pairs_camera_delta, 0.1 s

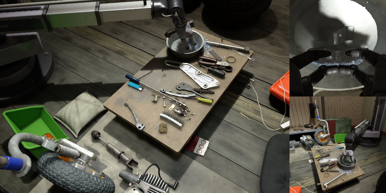R 222 -257 1493, 36 52 77, -27 -74 62, 19, tips 18 -17 131, 18 18 132, -18 6 131, -18 -5 131. Camera 1033, -8 -63 -78

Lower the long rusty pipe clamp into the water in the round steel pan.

rotation rx=+0.0 ry=+0.0 rz=+0.0 grip=-1 thumb thumb_x=+0 thumb_y=-3 thumb_z=-1 index index_x=+0 index_y=+1 index_z=-2 middle middle_x=+0 middle_y=+11 middle_z=-1 ring ring_x=+0 ring_y=-12 ring_z=-1
